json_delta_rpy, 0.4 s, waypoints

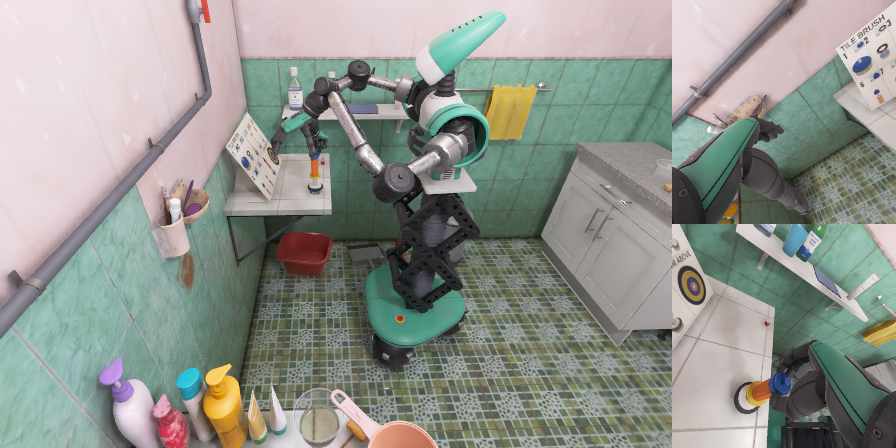R 491 -161 1007, 2 -1 -100, -35 -94 0, 31, tips 16 24 125, 24 70 125, 6 69 125, -10 43 56, -22 42 51. L 538 203 1195, 0 0 -100, -100 0 0, 96, tips 15 12 123, 21 -106 124, 4 -106 125, -13 -107 122, -28 -104 102. Base. Camera 435 1240 1660, -2 -81 -59, -100 2 1

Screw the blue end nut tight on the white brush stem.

{"right": {"position": {"x": -0.7, "y": 1.6, "z": 1.6}, "rotation": {"roll": -0.5, "pitch": -0.3, "yaw": 52.0}, "grip": 0.46, "thumb": {"thumb_x": -0.1, "thumb_y": -8.1, "thumb_z": 0.0}, "index": {"index_x": 0.0, "index_y": 8.2, "index_z": 0.0}, "middle": {"middle_x": 0.2, "middle_y": 8.4, "middle_z": 0.1}, "ring": {"ring_x": 0.0, "ring_y": -0.5, "ring_z": 2.0}, "little": {"little_x": 0.0, "little_y": -1.0, "little_z": 1.0}}, "left": {"position": {"x": 0.1, "y": -0.1, "z": 0.0}}, "base": {"forward": -0.2, "left": -0.2, "turn_left": 0.0}}
